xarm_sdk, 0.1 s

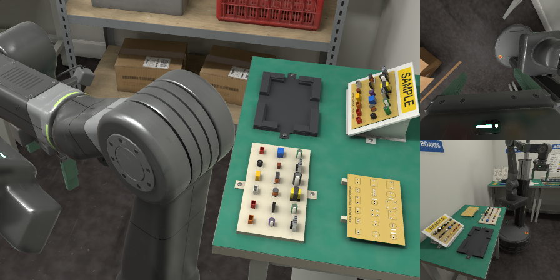R 90 327 259, 0 0 -100, 0 -100 0, 110. Base. Camera -185 -339 960, 50 52 -69, 72 -69 1
arm.set_servo_cartesian([89.6, 326.5, 258.5, 180.0, -0.1, 0.0])
arm.set_gripper_position(850)
base.move(0.0, 0.0, 0.0)

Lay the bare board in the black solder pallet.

arm.set_servo_cartesian([89.7, 327.2, 258.3, 180.0, 0.0, 0.0])
base.move(-8.4, 44.7, -6.6)
